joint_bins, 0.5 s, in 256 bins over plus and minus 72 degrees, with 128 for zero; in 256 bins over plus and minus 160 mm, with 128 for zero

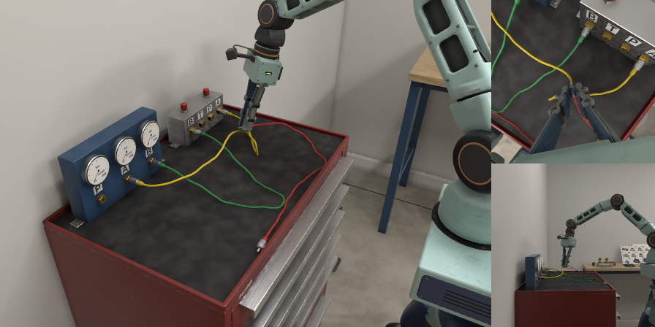R joints 37 39 22 84 1 54 -67, 600 -159 83, 17 20 -96, 73 -69 -1, 13. Torso joints 426. Base. Camera 100 759 646, 40 -73 -55, -88 -48 0

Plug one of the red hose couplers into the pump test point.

118 132 116 120 130 122 162 0 128 128 128 128
